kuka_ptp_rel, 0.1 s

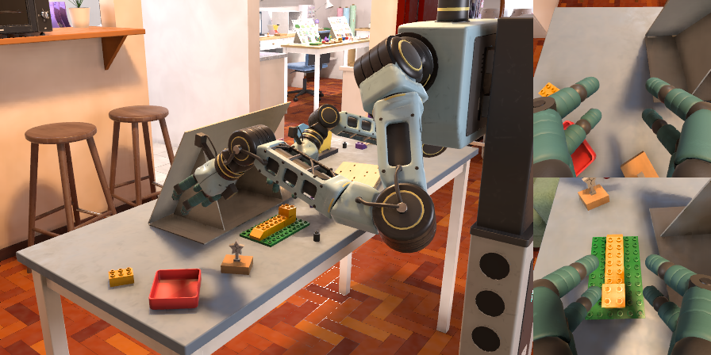R joints 23 13 -47 102 57 -66 49, 421 121 899, 1 78 -63, 100 -1 0, 44, tips 19 -30 131, 19 30 131, -19 30 131, -19 -30 131. L joints -34 28 32 135 41 -59 91, 447 401 947, 75 1 -66, 1 -100 -1, 44, tips 19 30 131, 19 -30 131, -19 -30 131, -19 30 132. Torso joints 734. Base. Camera -325 1104 1353, 60 -73 -33, -78 -63 -1

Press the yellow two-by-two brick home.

R: GRIP(43.6)
